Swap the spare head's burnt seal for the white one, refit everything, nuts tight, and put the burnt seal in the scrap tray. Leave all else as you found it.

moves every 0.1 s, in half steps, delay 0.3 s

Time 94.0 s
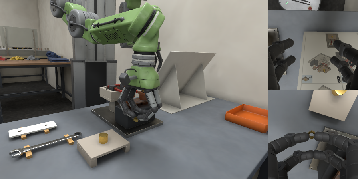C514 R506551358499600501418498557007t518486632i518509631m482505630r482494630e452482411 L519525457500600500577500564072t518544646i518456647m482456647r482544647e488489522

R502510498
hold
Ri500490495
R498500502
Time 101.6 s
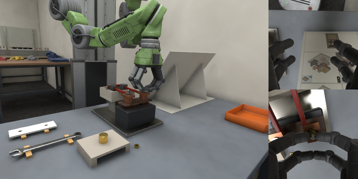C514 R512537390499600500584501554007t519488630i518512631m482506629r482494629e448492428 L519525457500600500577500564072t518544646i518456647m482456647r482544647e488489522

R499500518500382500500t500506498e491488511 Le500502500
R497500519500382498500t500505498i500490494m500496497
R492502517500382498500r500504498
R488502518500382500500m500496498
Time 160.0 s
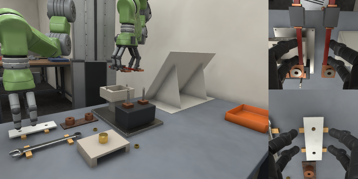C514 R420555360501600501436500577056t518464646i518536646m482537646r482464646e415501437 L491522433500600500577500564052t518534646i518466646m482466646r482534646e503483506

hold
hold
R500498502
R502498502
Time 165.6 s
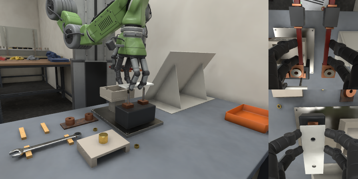C514 R498530383500600500436500576038t518473646i518527646m482527646r482473646e441492428 L491522434500600500577500564052t518534647i518466646m482466646r482534646e503483506

R496512501500502500500
R496516501
R498514500
R498508502
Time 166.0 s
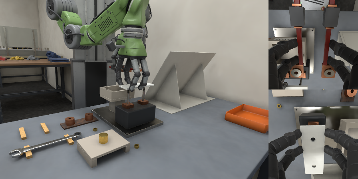C514 R498531383500600500436500576038t518473646i518527646m482527646r482473646e441493428 L491522434500600500577500564052t518534647i518466646m482466646r482534646e503483506

hold
hold
hold
hold
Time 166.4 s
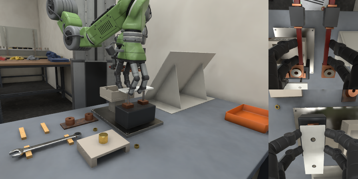C514 R498533383500600500436500577038t518473646i518527646m482527646r482473646e440494429 L491522434500600500577500564052t518534647i518466646m482466646r482534646e503483506

hold
R496498501
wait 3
R498516502
R498534502
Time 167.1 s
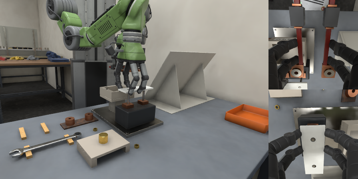C514 R497533383500600500436500577038t518473646i518527646m482527646r482473646e440494429 L491522434500600500577500564052t518534647i518466646m482466646r482534646e503483506

R498542500
R498540500
R498534502
R498526502
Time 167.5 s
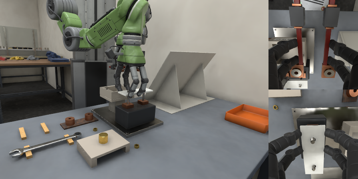C514 R497537383499600500436500577038t518473646i518527646m482527646r482473646e439495429 L491522434500600500577500564052t518534647i518466646m482466646r482534646e503483506

R498514502
hold
Rt500520493r500527491
hold
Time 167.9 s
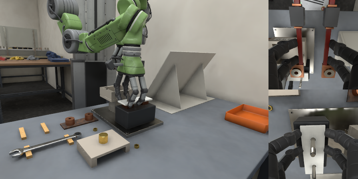C514 R497544383499600500436500577038t518473646i518527646m482527646r482473646e438497430 L491522434500600500577500564052t518534647i518466646m482466646r482534646e503483506

Rt500515495i500479493m500479493r500521494
Rt500505499i500492499m500493499r500507499
Rt500499500i500501500m500501500r500499500
Rt500499500i500501500m500501500r500499500
Rt500498500i500502500m500502500r500499500
Rt500498500i500502500m500502500r500498500
Rt500495500i500506500m500506500r500495500
Rt500494500i500506500m500506500r500493500
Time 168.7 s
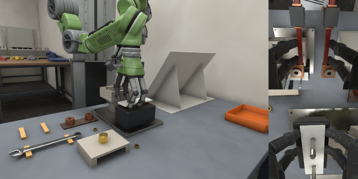C514 R497545383500600500436500577042t518471646i518529646m482529646r482471646e438497430 L491522434500600500577500564052t518534647i518466646m482466646r482534646e503483506

Rr500495500
hold
R498494502
R498476502
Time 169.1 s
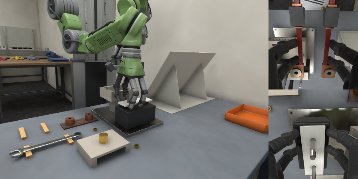C514 R497545383500600500436500577051t518466646i518533646m482533646r482467646e438497430 L491522434500600500577500564052t518534647i518466646m482466646r482534646e503483506

R500456500
R500442500i500501500
R494436501
R478438501
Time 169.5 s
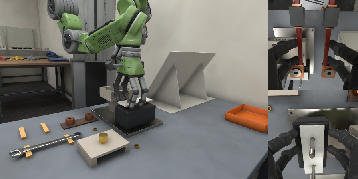C514 R497543383500600500436500577055t518464646i518535646m482535646r482464646e438497430 L491522434500600500577500564052t518534647i518466646m482466646r482534646e503483506

R455446498
R425466496
R402492493
R394530492
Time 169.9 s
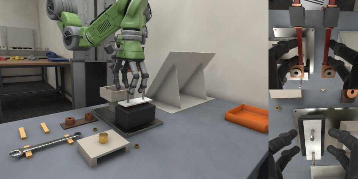C514 R496531383500600499436501577056t518464646i518536646m482535646r482464646e439494429 L491522434500600500577500564052t518534647i518466646m482466646r482534646e503483506

R398560492
R402576491
R404576493
R406574495
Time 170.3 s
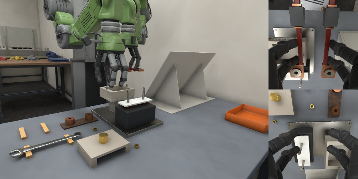C514 R478529381501600500436501577056t518464646i518536646m482535646r482464646e429494434 L491522434500600500577500564052t518534647i518466646m482466646r482534646e503483506

R411570496
R427556496
R449538497
R474520500
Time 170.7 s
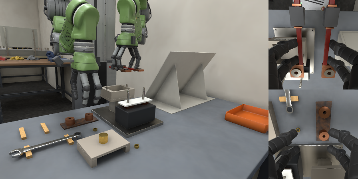C514 R459544379500600500436500577056t518464646i518536646m482535646r482464646e418501442 L491522433500600500577500564052t518534647i518466646m482466646r482534646e503483506

hold
hold
R500498502
R500500502t500502500i500498500m500498500r500502500
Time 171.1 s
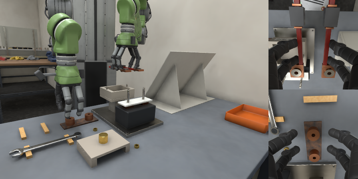C514 R447553379500600500436500577056t518464646i518536646m482535646r482464646e415502447 L491522434500600500577500564052t518534647i518466646m482466646r482534646e503483506

R500512502t500508500i500492500m500492500r500508500
R500524502t500512500i500488500m500488500r500512500
R500530502t500508500i500492500m500493500r500507500
R500528502t500505499i500492499m500492499r500508499
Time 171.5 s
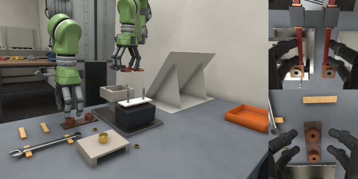C514 R447553379500600500436500577055t518464646i518536646m482535646r482465646e415503447 L491522434500600500577500564052t518534647i518466646m482466646r482534646e503483506

R500524502t500501500i500499500m500499500r500501500
R500520502t500502500i500497500m500497500r500504500
Rt500510497i500486496m500486496r500514496
Rt500499500i500500501m500500501r500500501
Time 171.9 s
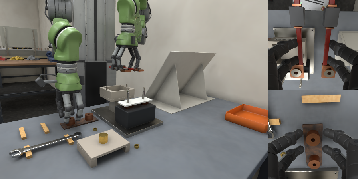C514 R447559379500600500436500577035t518475646i518525646m482526646r482474646e415503448 L491522434500600500577500564052t518534647i518466646m482466646r482534646e503483506

Rt500507498i500490497m500490497r500510497
R498500502t500496502i500506502m500506502r500494502
hold
Rt500498502i500502502m500502502r500498502
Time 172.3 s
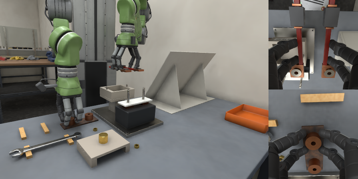C514 R448562379500600500436500577020t518481644i518517644m482517644r482483644e414503448 L491522434500600500577500564052t518534647i518466646m482466646r482534646e503483506

Rt500503501i500497501m500497501r500503501
hold
Rt500505500i500495500m500495500r500505500
Rt500505500i500495500m500495500r500505500
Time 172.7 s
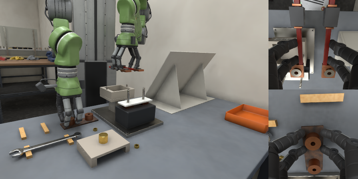C514 R447562379500600500436500577028t518478646i518521646m482521646r482479646e414503448 L491522434500600500577500564052t518534647i518466646m482466646r482534646e503483506

Rt500505500i500495500m500495500r500505500
Rt500505500i500495500m500495500r500505500
Rt500505500i500495500m500496500r500504500
Rt500503498i500495498m500495498r500505498
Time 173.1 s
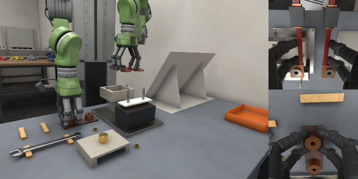C514 R447562379500600500436500577016t518483647i518516647m482515647r482485647e414503448 L491522434500600500577500564052t518534647i518466646m482466646r482534646e503483506

Rt500506497i500491496m500490496r500510496
R500496502t500509495i500487493m500486493r500514493
R500478500
R502460502i500489495
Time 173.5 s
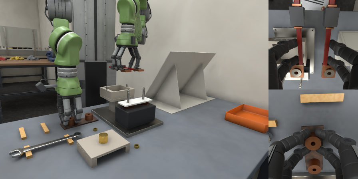C514 R448562379500600500436500577007t518488647i518511647m482512647r482488647e414503448 L491522434500600500577500564052t518534647i518466646m482466646r482534646e503483506

R512450502i500489495m500490495r500512494
R527446504t500506497m500489495
R553438505
R576432508i500489495
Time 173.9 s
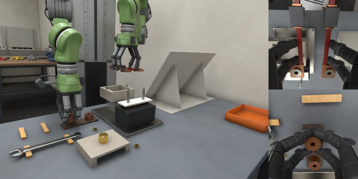C514 R448558379500600500436500577000t519491644i518508644m482507644r482491645e415503448 L491522433500600500577500564052t518534647i518466646m482466646r482534646e503483506

R592426507
R596422507
R596422507
R596424509
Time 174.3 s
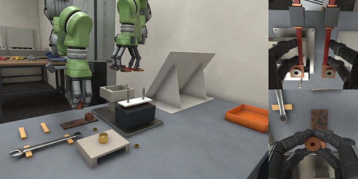C514 R458546379500600500436500577000t519492644i518507644m482507644r482492645e418501443 L491522434500600500577500564052t518534647i518466646m482466646r482534646e503483506

R600442510
R600462508
R584488509
R559504506
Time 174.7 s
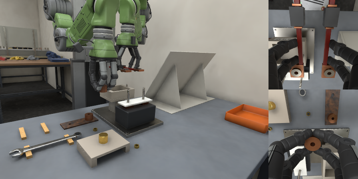C514 R478531381499600500436500577000t519492644i518507644m482507644r482491645e429495434 L491522433500600500577500564052t518534647i518466646m482466646r482534646e503483506

R529506504
hold
R496498503
hold
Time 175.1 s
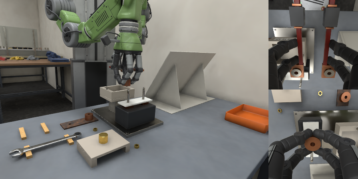C514 R495527382499600500436499577000t519492644i518507644m482507644r482491645e440491428 L491522434500600500577500564052t518534647i518466646m482466646r482534646e503483506

hold
hold
R498508500
R496514501
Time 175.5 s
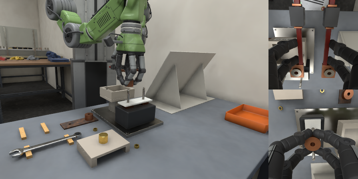C514 R496527383500600500436500577000t519492644i518507644m482507644r482491645e440491428 L491522434500600500577500564052t518534647i518466646m482466646r482534646e503483506

R496516501
R496514503
hold
R498502502
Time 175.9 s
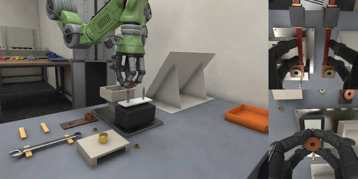C514 R496529382500600500436500577000t519492644i518507644m482507644r482491645e440492428 L491522434500600500577500564052t518534647i518466646m482466646r482534646e503483506

hold
R498500500
hold
R498500500
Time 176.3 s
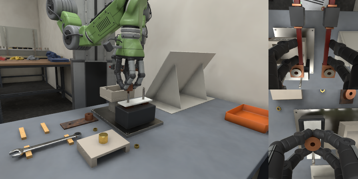C514 R496531382500600500436500577000t519492644i518507644m482507644r482491645e440493428 L491522434500600500577500564052t518534647i518466646m482466646r482534646e503483506

R498514500
R498528500
R496538501
R496538501 L498498500
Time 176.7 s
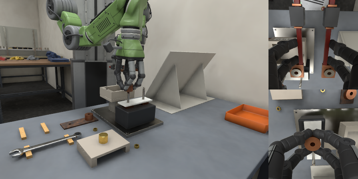C514 R496531382500600500436500577000t519492644i518507644m482507644r482491645e440494428 L491522434500600500577500564052t518534647i518466646m482466646r482534646e503483506

R498532500
R498524500
hold
hold
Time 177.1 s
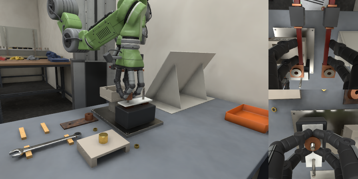C514 R496539382500600500436500577000t519492644i518507644m482507644r482491645e439496429 L491522434500600500577500564052t518534647i518466646m482466646r482534646e503483506

hold
R496500501m500490495
Rt499501500i500495498m500496498r500506497
Rt499492502i500507501m500507501r500495501
Rt499486502i500515502m500515502r500487501
Rt499485502i500516502m500516502r500485502
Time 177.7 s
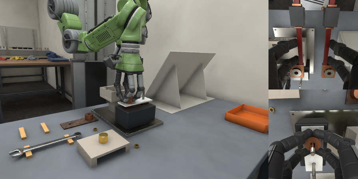C514 R496542382500600500436500577000t519492644i518507644m482507644r482491645e438497430 L491522434500600500577500564052t518534647i518466646m482466646r482534646e503483506

Rm500514502r500486501
Rt500497501i500505501m500506501r500494501
Rm500501500r500498500
R501496504t500501500m500499500r500501500
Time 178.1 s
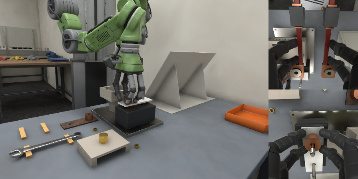C514 R496542382500600500436500577026t518478646i518521646m482520646r482479646e438497430 L491522434500600500577500564052t518534647i518466646m482466646r482534646e503483506

R500478502
R498456502
R496442503r500501500
R488440504
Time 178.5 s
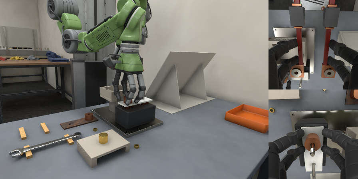C514 R496541382500600500436500577031t518477647i518524647m482523647r482476647e438497430 L491522434500600500577500564052t518534647i518466646m482466646r482534646e503483506

R465442509
R435454515
R412488520
R402528522
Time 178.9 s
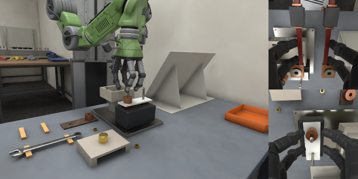C514 R495530383500600500436500577030t518477647i518524647m482523647r482477646e439494429 L491522434500600500577500564052t518534647i518466646m482466646r482534646e503483506

R406564521
R418584519
R431592516
R443590514
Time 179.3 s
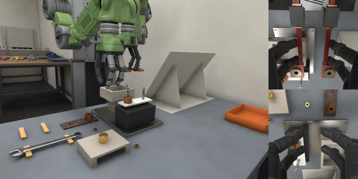C514 R477530386501600500436501577030t518477647i518524647m482523647r482477646e428493436 L491522434500600500577500564052t518534647i518466646m482466646r482534646e503483506

R455576512
R469552510
R483526506
hold
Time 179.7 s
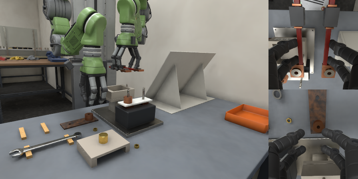C514 R464548389500600500436500577030t518477647i518524647m482523647r482477646e417502446 L491522433500600500577500564052t518534647i518466646m482466646r482534646e503483506

hold
hold
hold
hold
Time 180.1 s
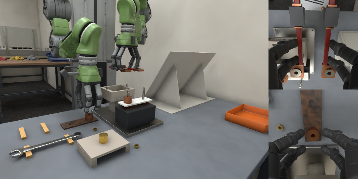C514 R461553390500600500436500577030t518477647i518524647m482523647r482477646e414503449 L491522434500600500577500564052t518534647i518466646m482466646r482534646e503483506

R500500500
Re497472505
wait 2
R500518502
R500538502
R498542502
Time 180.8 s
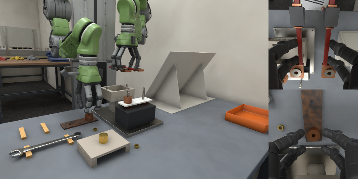C514 R461553390500600500436500577030t518477647i518524647m482523647r482477646e414503449 L491522434500600500577500564052t518534647i518466646m482466646r482534646e503483506

R498534502
R498518500
R500506502
hold
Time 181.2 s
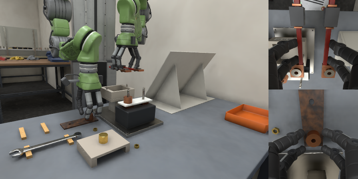C514 R461560390499600500436499577030t518477647i518524647m482523647r482477646e414504450 L491522434500600500577500564052t518534647i518466646m482466646r482534646e503483506

hold
Rt500503500i500496500m500497500r500502500
Rt500505500i500494500m500495500r500505500
Rt500505500i500494500m500495500
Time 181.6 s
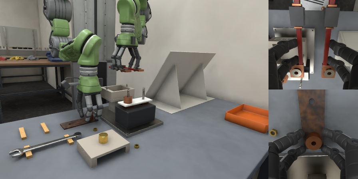C514 R461562390500600500436500577030t518477647i518524647m482523647r482477646e413504450 L491522434500600500577500564052t518534647i518466646m482466646r482534646e503483506

Rt500505500i500494499m500495500r500505500
Rt500505500i500494500m500495500r500505500
Rt500505500i500494500m500495500r500505500
Rt500505500i500495500m500495500r500505500
Rt500504500i500495500m500495500r500505500
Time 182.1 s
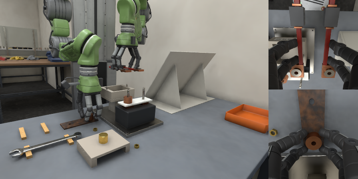C514 R461562390500600500436500577019t518483647i518518647m482518647r482482646e413504450 L491522434500600500577500564052t518534647i518466646m482466646r482534646e503483506

Rt500501500i500499499m500496500r500505500
Rt500503498i500494497m500495498r500504498
Rt500506497i500490495m500491495r500508496
Rt500508496i500488495m500489494r500509495
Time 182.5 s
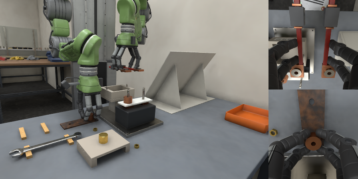C514 R461562390500600500436500577008t518488647i518512647m482513647r482487647e413504450 L491522434500600500577500564052t518534647i518466646m482466646r482534646e503483506

R498496500m500491496
R498478500t500505498
R500456502
R508440503
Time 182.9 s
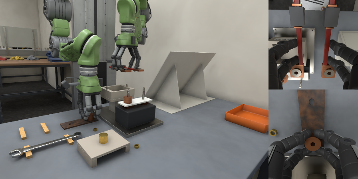C514 R461562390500600500436500577001t519491645i518508645m482509645r482490645e413504450 L491522433500600500577500564052t518534647i518466646m482466646r482534646e503483506

R519432503m500493497r500508496
R533412504t499506498i500490496m500491497r500510496
R547394506t499507497i500488495m500490496r500512495
R568394507i500488494m500489495
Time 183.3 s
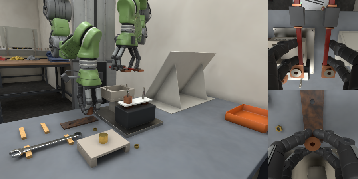C514 R461555390500600500436500577000t519492645i518507645m482508645r482490645e414503449 L491522433500600500577500564052t518534647i518466646m482466646r482534646e503483506

R584408509i500488494
R604430508
R618452510
R627476511
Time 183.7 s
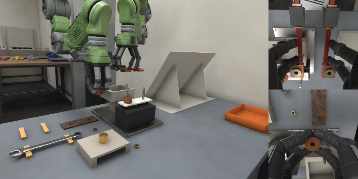C514 R471535391500600499436500577000t519492645i518507645m482507645r482491645e420499443 L491522433500600500577500564052t518534647i518466646m482466646r482534646e503483506

R623496511
R598508509
R570512507
R535508505
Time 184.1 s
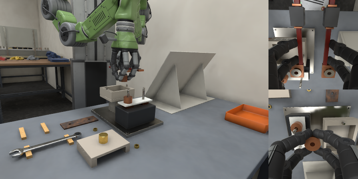C514 R494525392499600500436499577000t519492645i518507645m482507644r482490645e436490434 L491522434500600500577500564052t518534647i518466646m482466646r482534646e503483506

hold
R496500503
Re485466508
hold
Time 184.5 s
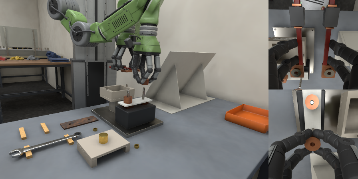C514 R510527393499600500436499577000t519492645i518507645m482507644r482490645e448489430 L492522433500600500577500564052t518534647i518466646m482466646r482534646e503483506

hold
R496506501
R494514501
R494518503
